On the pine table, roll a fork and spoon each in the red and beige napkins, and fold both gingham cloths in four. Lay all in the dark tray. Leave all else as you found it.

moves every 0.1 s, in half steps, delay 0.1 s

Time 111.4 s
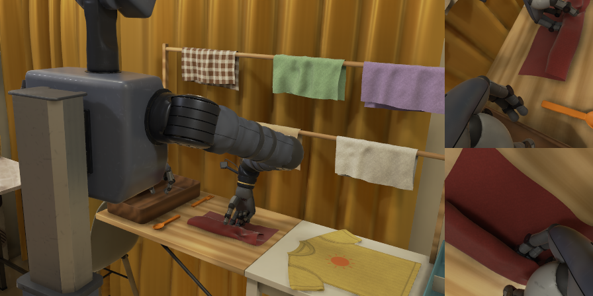C517 R512665577454558433532582548027t515526624i524568626m506568625r490540566l478540558e546586526 L451648607500600500404500472030t515476624i524431625m507431625r490459566l478461560e353571601

hold
R501498504i499499500l500499501
R505496509502500499500m500500501
R510494514503500497500i499498500
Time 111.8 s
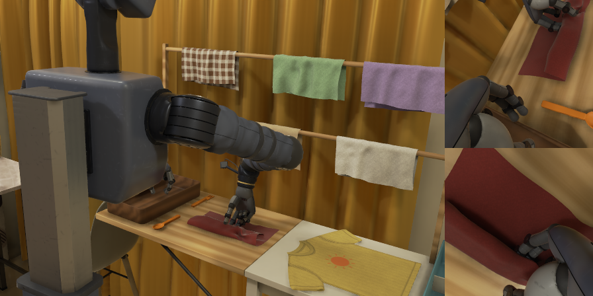C517 R512665578454558433532582548027t515526624i524568626m506568625r490540566l479539560e546586526 L451648607500600500404500472030t515476624i524431625m507431625r490459566l478461560e353571601

R513490517505500496500m500499500
R512488519507500496500
R512488519508500493500i501499499
R511490515508500493500i501500500
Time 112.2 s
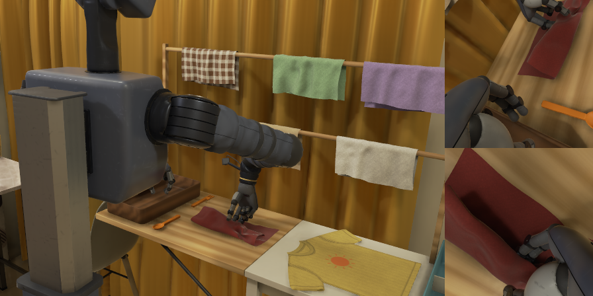C517 R515663582456562435535578552026t515526624i523567626m506568626r490540566l478539560e546584527 L451648607500600500404500472030t515476624i524431625m507431625r490459566l478461560e353571601

R507490508510500493500t500496500i501505500m500503499
R503488503512500492500t500490500i500511500m500511499
R499486498514500492500m500512499
R498486494515500489500m499510499
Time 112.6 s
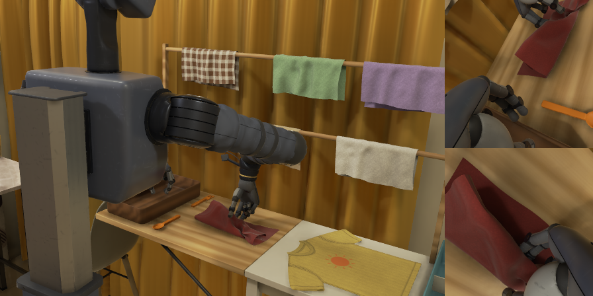C517 R516661584460570441539571558039t515520624i524573625m507575625r490540566l478539560e548582525 L451648607500600500404500472030t515476624i524431625m507431625r490459566l478461560e353571601

R496486495517500488500i500502500
R496484493519500486500m500499500
R493484492521500485500m500496501
R493486492523500485500e519484480
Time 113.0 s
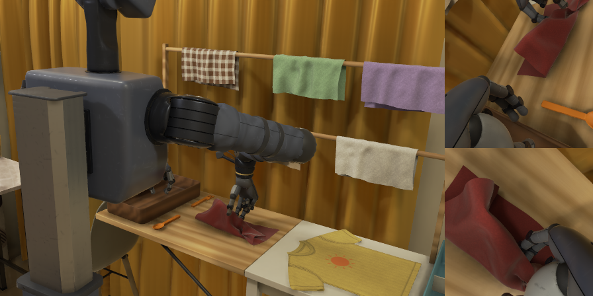C517 R516658583467581452546558567048t515516624i524578625m506581625r490540566l478539560e553579520 L451648607500600500404500472030t515476624i524431625m507431625r490459566l478461560e353571601

R495488491523500485500e517484480
R495492491521500487500
R493494492519500488500
R493498490519500486500
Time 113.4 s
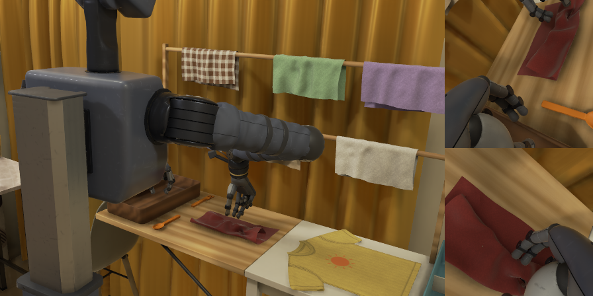C517 R515656582477591466551541576046t515516624i524578625m506578625r490540566l478539560e557576516 L451648607500600500404500472030t515476624i524431625m507431625r490459566l478461560e353571601

R492500488521500485500
R492502486521500485500
R489504485521500485500
R489506485521500485500
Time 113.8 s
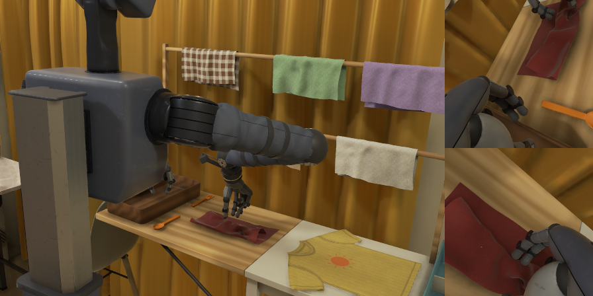C517 R513656580488597482555522581046t515516624i524577625m506578625r490540566l478539560e558577512 L451648607500600500404500472030t515476624i524431625m507431625r490459566l478461560e353571601

R491506484519500488500
R491506484517500488500e500510494
R492504488515500489500
R493502492510500493500
